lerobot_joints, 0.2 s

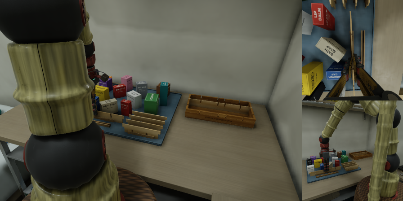R joints -18 8 35 99 -1 38 -59, 510 156 50, 0 -1 -100, -98 22 0, 3. Torso joints 142. Base. Camera -209 -159 515, 87 7 -49, 9 -100 1
{"j1.pos": -18.1, "j2.pos": 8.2, "j3.pos": 34.5, "j4.pos": 99.4, "j5.pos": -0.5, "j6.pos": 37.9, "j7.pos": -59.0, "grip.pos": 2, "t1.pos": 141.9, "forward.pos": 0.0, "left.pos": 0.0, "turn_left.pos": 0.0}

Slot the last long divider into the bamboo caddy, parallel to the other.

{"j1.pos": -18.0, "j2.pos": 6.7, "j3.pos": 33.5, "j4.pos": 99.8, "j5.pos": -0.2, "j6.pos": 40.0, "j7.pos": -59.2, "grip.pos": 0, "t1.pos": 141.9, "forward.pos": 0.1, "left.pos": 0.0, "turn_left.pos": 0.0}
